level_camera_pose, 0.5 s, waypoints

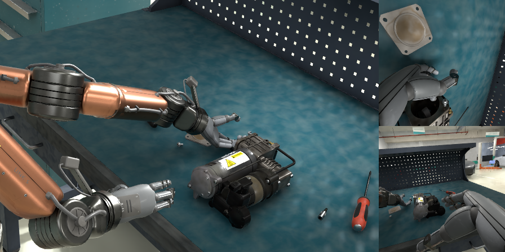R -23 697 866, 2 51 86, 98 -18 8, 81, tips 13 -10 103, 18 89 104, 3 90 105, -11 90 102. L 205 804 1253, 99 -9 7, -6 -95 -31, 19, tips 50 -47 89, 15 -96 97, 3 -60 102, -10 -42 86. Camera 874, 5 54 84, 100 -9 0
R494674466502551586598482508081t500500500i500500500m500500500r500500500 L551701563599491507494405469019t500500500i500500500m500500500r500500500

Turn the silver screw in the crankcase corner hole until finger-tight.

L551701563599491507494405469015t499468479i502495502m500455501r496432506
